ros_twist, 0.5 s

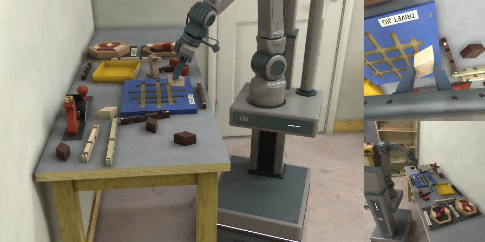R 411 -264 136, 13 -38 -92, 95 30 1, 34. Base. Camera 1702 239 648, -84 -31 -45, -34 94 -2

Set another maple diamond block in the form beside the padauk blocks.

twist: {linear: {x: -0.163, y: -0.176, z: 0.024}, angular: {x: 0.01, y: 0.01, z: -0.30}}
gripper: {position: 0.031}
cmd_vel: {linear: {x: 0.000, y: 0.000}, angular: {z: 0.000}}
